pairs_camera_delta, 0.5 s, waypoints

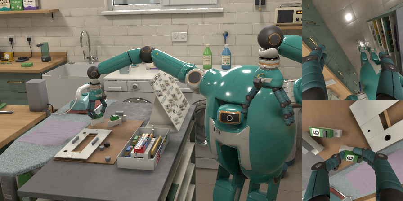R -287 78 2020, 5 96 29, -69 24 -68, 27, tips 0 -26 145, 12 9 142, -12 28 147. L 352 42 1142, 4 95 30, -73 -18 66, 126, tips 0 75 145, 12 -74 147, -12 -74 147. Base. Camera 1647, -5 -95 -30

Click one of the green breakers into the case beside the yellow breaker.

R: position x=+71 y=-45 z=-82 rotation rx=-1.4 ry=-35.4 rz=-10.9 grip=-15 thumb thumb_x=+0 thumb_y=+16 thumb_z=-5 index index_x=+0 index_y=+0 index_z=+0 middle middle_x=+0 middle_y=-23 middle_z=-7 | L: position x=+1 y=+0 z=+0 | base forward=+0 left=+0 turn_left=+0.0
